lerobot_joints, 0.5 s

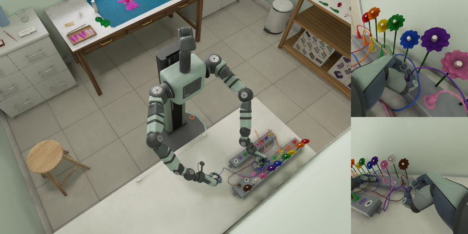R joints 95 41 37 75 -26 -15 -9, 623 -162 105, 1 86 -51, 100 -1 1, 0, tips 14 30 91, 16 44 92, 5 37 56, -8 35 50. L joints 86 8 49 59 22 43 45, 732 102 56, 75 -47 -47, -50 -86 7, 0, tips 16 -30 90, 16 -44 91, 6 -38 53, -9 -36 47. Torso joints 684. Base. Camera 848 -602 1570, -42 27 -86, 58 82 -3
{"right_j1.pos": 95.5, "right_j2.pos": 41.0, "right_j3.pos": 37.5, "right_j4.pos": 74.8, "right_j5.pos": -26.5, "right_j6.pos": -14.7, "right_j7.pos": -9.4, "right_grip.pos": 0, "right_thumb_x.pos": 14.2, "right_thumb_y.pos": 29.9, "right_thumb_z.pos": 90.7, "right_index_x.pos": 16.2, "right_index_y.pos": 44.2, "right_index_z.pos": 91.8, "right_middle_x.pos": 5.4, "right_middle_y.pos": 36.6, "right_middle_z.pos": 55.9, "right_ring_x.pos": -8.3, "right_ring_y.pos": 34.8, "right_ring_z.pos": 50.0, "left_j1.pos": 86.2, "left_j2.pos": 8.4, "left_j3.pos": 49.2, "left_j4.pos": 58.6, "left_j5.pos": 22.0, "left_j6.pos": 42.9, "left_j7.pos": 44.7, "left_grip.pos": 0, "left_thumb_x.pos": 15.6, "left_thumb_y.pos": -30.3, "left_thumb_z.pos": 89.9, "left_index_x.pos": 16.3, "left_index_y.pos": -44.1, "left_index_z.pos": 91.1, "left_middle_x.pos": 5.8, "left_middle_y.pos": -38.2, "left_middle_z.pos": 52.9, "left_ring_x.pos": -8.8, "left_ring_y.pos": -35.7, "left_ring_z.pos": 47.2, "t1.pos": 684.0, "forward.pos": 0.0, "left.pos": 0.0, "turn_left.pos": 0.0}

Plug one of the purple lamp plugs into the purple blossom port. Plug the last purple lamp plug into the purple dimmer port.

{"right_j1.pos": 95.9, "right_j2.pos": 41.2, "right_j3.pos": 37.4, "right_j4.pos": 75.2, "right_j5.pos": -26.3, "right_j6.pos": -14.6, "right_j7.pos": -9.5, "right_grip.pos": 0, "right_thumb_x.pos": 14.6, "right_thumb_y.pos": 33.1, "right_thumb_z.pos": 89.5, "right_index_x.pos": 16.7, "right_index_y.pos": 40.8, "right_index_z.pos": 89.8, "right_middle_x.pos": 5.4, "right_middle_y.pos": 36.6, "right_middle_z.pos": 56.0, "right_ring_x.pos": -8.3, "right_ring_y.pos": 34.8, "right_ring_z.pos": 50.1, "left_j1.pos": 87.5, "left_j2.pos": 9.2, "left_j3.pos": 49.9, "left_j4.pos": 60.7, "left_j5.pos": 24.1, "left_j6.pos": 42.1, "left_j7.pos": 44.7, "left_grip.pos": 0, "left_thumb_x.pos": 15.1, "left_thumb_y.pos": -37.5, "left_thumb_z.pos": 87.7, "left_index_x.pos": 16.7, "left_index_y.pos": -37.3, "left_index_z.pos": 88.1, "left_middle_x.pos": 5.8, "left_middle_y.pos": -38.2, "left_middle_z.pos": 52.8, "left_ring_x.pos": -8.8, "left_ring_y.pos": -35.8, "left_ring_z.pos": 47.8, "t1.pos": 682.8, "forward.pos": -0.2, "left.pos": 0.0, "turn_left.pos": 0.0}
